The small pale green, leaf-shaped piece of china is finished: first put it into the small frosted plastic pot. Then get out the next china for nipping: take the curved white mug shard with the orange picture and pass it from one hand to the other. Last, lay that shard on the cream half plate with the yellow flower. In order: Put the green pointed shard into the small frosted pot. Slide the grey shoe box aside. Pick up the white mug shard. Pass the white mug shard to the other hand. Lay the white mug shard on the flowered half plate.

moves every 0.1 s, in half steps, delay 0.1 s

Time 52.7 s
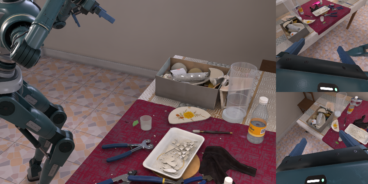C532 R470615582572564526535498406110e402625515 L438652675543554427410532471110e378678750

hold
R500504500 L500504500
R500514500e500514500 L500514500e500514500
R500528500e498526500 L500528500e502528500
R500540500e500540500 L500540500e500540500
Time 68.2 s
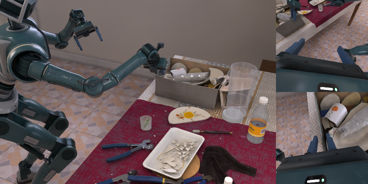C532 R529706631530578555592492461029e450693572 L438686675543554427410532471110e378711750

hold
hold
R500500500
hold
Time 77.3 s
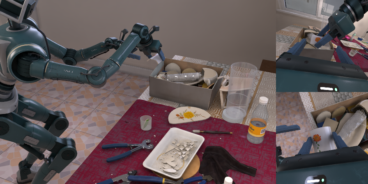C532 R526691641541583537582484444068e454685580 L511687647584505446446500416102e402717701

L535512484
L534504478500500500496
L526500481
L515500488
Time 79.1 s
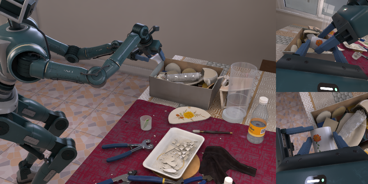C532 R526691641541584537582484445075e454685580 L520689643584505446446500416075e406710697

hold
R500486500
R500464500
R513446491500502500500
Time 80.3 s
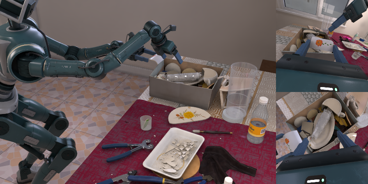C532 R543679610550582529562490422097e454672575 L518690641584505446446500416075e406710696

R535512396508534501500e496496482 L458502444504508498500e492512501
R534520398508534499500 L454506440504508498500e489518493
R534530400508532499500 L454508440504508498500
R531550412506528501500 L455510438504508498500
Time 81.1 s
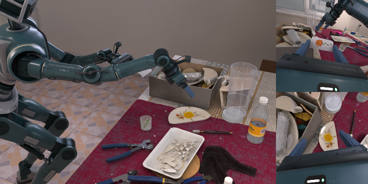C532 R556700573558580515526499403110e452674567 L500694615578506437437507423075e400719689

R506596479502506500500 L458526446504508498500
R507574485500504500500 L467524457504506498500
R503542494 L479516474502504498500e496506498
R500516496 L489508487e503498510
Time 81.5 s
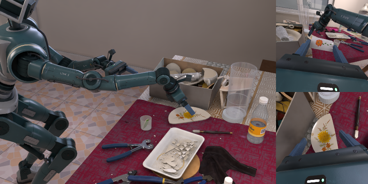C532 R558719569558580513522500402110e451682567 L492700605575507434433510426075e396723684

R500504498 L498502496500502500500e507494511
Le505496508
R500500500
L500500500
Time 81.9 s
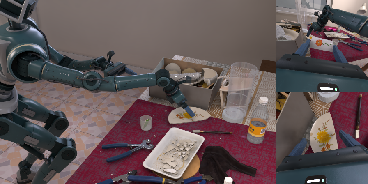C532 R558720568558580513522500402110e451683567 L491701604574507433433510427075e397723686

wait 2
R502506502500504500500
R502512504500506500500
R502518504500504500500
R500522502
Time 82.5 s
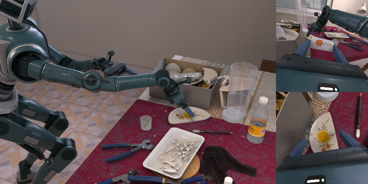C532 R558721569559580512520500402110e451684567 L491701604574507433433510427075e397723686

R500528502
R500532500
R500526500
R500514500
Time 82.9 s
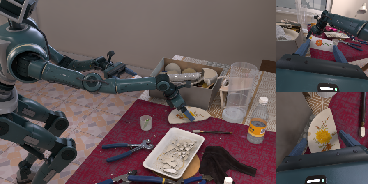C532 R558727569559580511519500402110e451686568 L491701604574507433433510427075e397723686

R500506502
hold
hold
R500504500500500500479
hold
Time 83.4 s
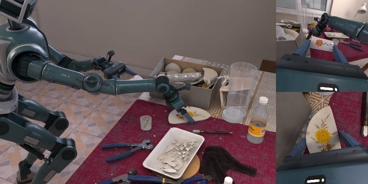C532 R558728569559580512519500402110e451686568 L491700604574507433433510427075e397723686

hold
hold
hold
hold
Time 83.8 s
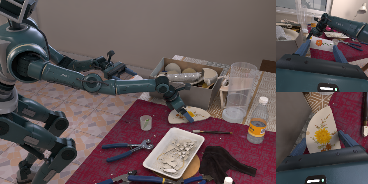C532 R558728569559580512519500402104e451687568 L491700604574507433433510427075e397723686

R500494500
R500474500
R492456501500506500500
R476454504500516500500
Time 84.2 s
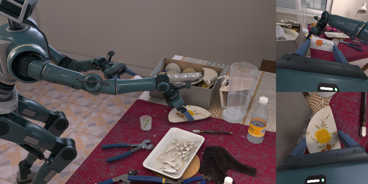C532 R558725569559580511519500402104e451686567 L492701604574507433433510427075e397723686

R462462506500522500500
R453464509500528500500e471534455
R445466512500534500500
R441470512500536500500
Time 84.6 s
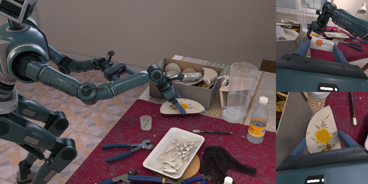C532 R549717571560580500500500400104e446692557 L491701604574507433433510427075e397723686

R439472512500536500500
R439476512500536500500
R439480512500536500500
R439482512500536500500
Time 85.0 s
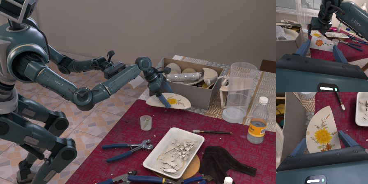C532 R536711573559580484474500403104e442695551 L491701604574507433433510427075e397723686

R437484515500536500500e497492490
R434486521500536500500e501478488
R432486525500534502500e503474492
R435490533500528502500e506476497
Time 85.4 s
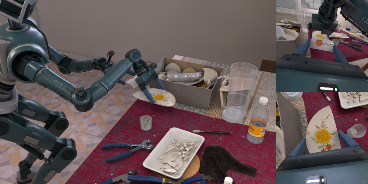C532 R522708577553579470450500414104e441694549 L491701604574507433433510427075e397723686

R442494538500522500500e508476501
R448498542500516500500e508476501
R452498541500512502500e511472505
R458496539500510502500e511478509
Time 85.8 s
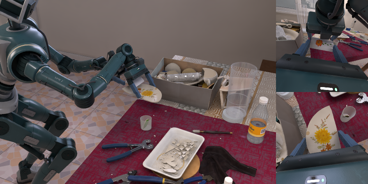C532 R509708585548579462437500422104e442689548 L491701604574507433433510427075e397723686

R462498536500508500500e511484513
R473500527500506500500e507488507
R483498514e504488504
R493498507500502502500e502490500
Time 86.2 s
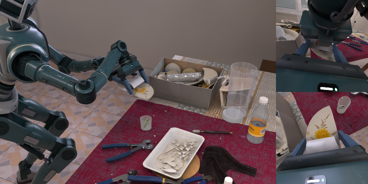C532 R502707592545580460433500426104e444685550 L491700604574506433433510427075e397723686

Re502490500
hold
hold
hold
Le505496508
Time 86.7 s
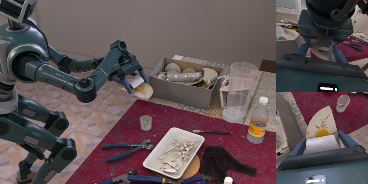C532 R501707592544580459432500426104e445683550 L491701604574507433433510427075e397723686

Le512488521
Le517484528
Le519480530
L500504498502500502500e519480524
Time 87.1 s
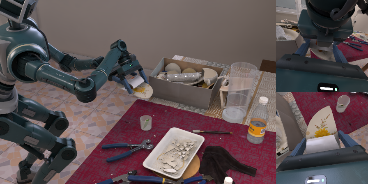C532 R501707592544580459432500426104e445683550 L491700604574506433433510427075e399721689

L501508488506500503500e515480505
L506512481509500505500
L510510481
L511512487
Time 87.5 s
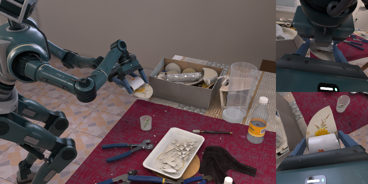C532 R501707592544580459432500426104e445683550 L492702602574511433433511427075e402716691

L507512493
L504510498500500500512
hold
L500504498
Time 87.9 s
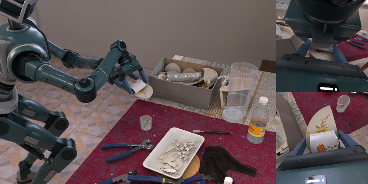C532 R501708592544580459433500426104e444683550 L494704600574511433432511427077e403715689

hold
L500500500
hold
hold
L481492514
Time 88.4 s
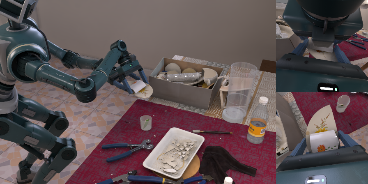C532 R501707592544580459433500426104e444683550 L494705600574512433432511427087e403715689

R502498498 L463486532500498502500
R513498487498496500500e497488492 L455482551503496506500
R527500473496492502500e494476484 L454482563505494512500
R538500462494492505500e492464479 L457484575508488519500
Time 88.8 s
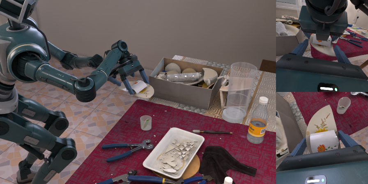C532 R504707590545580459434499425104e444682550 L486702607575515435434510426087e400720694

R546498457494490505500e492472483 L458488581511484525500
R550498457494488505500 L460488581513482529500
R550500459494486505500 L460490581515482531500e508484537
R556502460496480502500 L462490580513482531500e512480537
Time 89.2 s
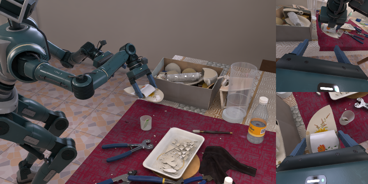C532 R514708582545580460440493420104e443677547 L477699624577534446441504419087e397722703

R565504463496472502500 L460488581513482529500
R566508473498468500500 L460488579515482529500
R564512481498466500500 L460490581515482529500
R563514485500464500500 L463490570513484527500e518460538
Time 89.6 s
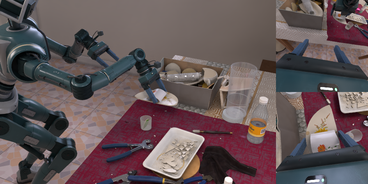C532 R528709575551580468458491410104e442677545 L468696641574554460452501412087e400718711

R561516490500462500500 L470492557510488523500e519450548
R561518490500464498500 L483494534505492514500e512464535
R561522490500464498500 L495498513
R559526490502464500500
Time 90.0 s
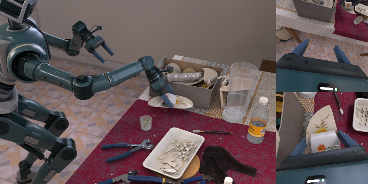C532 R541713572558580482484490402104e443678547 L462695651569565469459499409087e402710719

R559530492502464500500
R559532492502464500500
R555534492504466500500
R536540496510476501500
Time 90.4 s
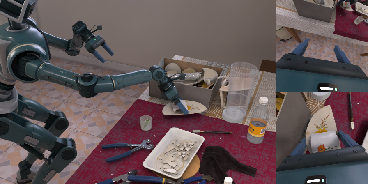C532 R554720569560580500510492401104e447679554 L462695651569566469459500409087e402709719

R518544502516488500500
R506536503512496501500
R500522504504498502510
R500508502
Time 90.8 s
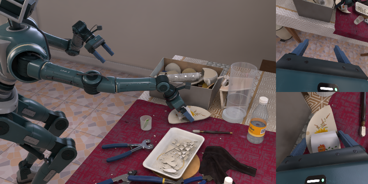C532 R558728569559580511519500402104e451682564 L462695651569566469459500409087e402709719

R500502502500500500500
hold
hold
hold
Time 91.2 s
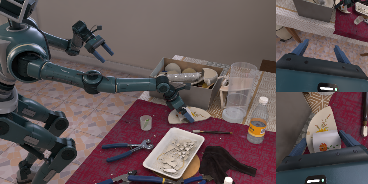C532 R558728569559580511519500402110e451682565 L462695651569566469459500409087e402709719

R492476499
R486450497
R484422498500500498500 L498500500
R484408504
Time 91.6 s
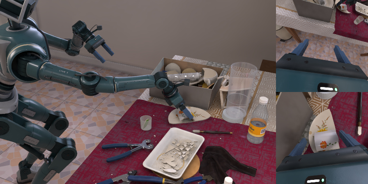C532 R556721569559580511519500402110e449681560 L462695651569566469459500409087e402709719

R472404505502500498500
R458408506502500496500
R448428505
R450448507502500498500
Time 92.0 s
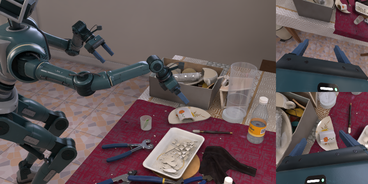C532 R549701570561578512519500402110e445675549 L462695651569566469459500409087e402710719

R468472505
hold
hold
hold
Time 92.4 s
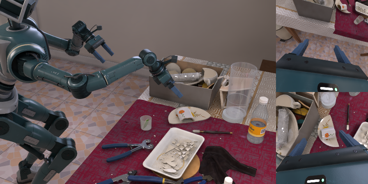C532 R543696571562578512519500402110e441673543 L462695651569566469459499409087e402710719

R500500500
hold
hold
hold
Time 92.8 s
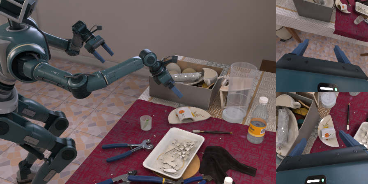C532 R543696571562578512519500402110e441673543 L462695651569566469459500409087e402710719

hold
hold
hold
hold
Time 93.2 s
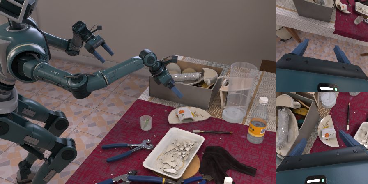C532 R543696571562578512519500402110e441673543 L462695651569566469459500409087e402710719

done
